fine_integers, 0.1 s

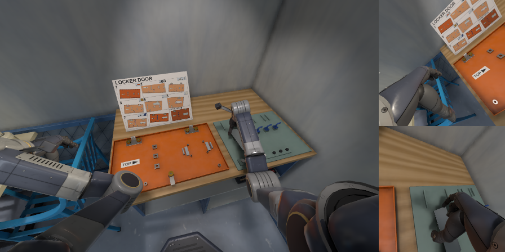R 604 -358 57, -9 8 -99, 76 -64 -12, 46, tips 15 5 123, 16 87 122, 7 44 75, -10 40 66, -21 39 60. L 449 350 223, 0 0 -100, -100 0 0, 96, tips 15 12 123, 21 -106 124, 4 -106 125, -13 -107 122, -28 -104 102. Base. Camera 113 -16 667, 67 -13 -73, -19 -98 0
60421,-35822,5677,-27464,-12731,712,4558,1536,475,12306,1554,8678,12246,652,4388,7453,-990,4030,6600,-2137,3903,5954,44883,35040,22253,22211,-22216,-44,9600,1503,1198,12309,2111,-10566,12424,401,-10619,12530,-1255,-10691,12154,-2815,-10436,10223,0,0,0

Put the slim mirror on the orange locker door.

59282,-36660,6276,-28005,-11288,750,4029,1522,851,11618,1553,8344,11538,654,4389,7463,-996,4003,6618,-2073,3862,5960,44878,35049,22252,22208,-22214,-41,9600,1503,1198,12309,2111,-10566,12424,400,-10619,12530,-1255,-10691,12154,-2815,-10436,10223,0,-12,-6
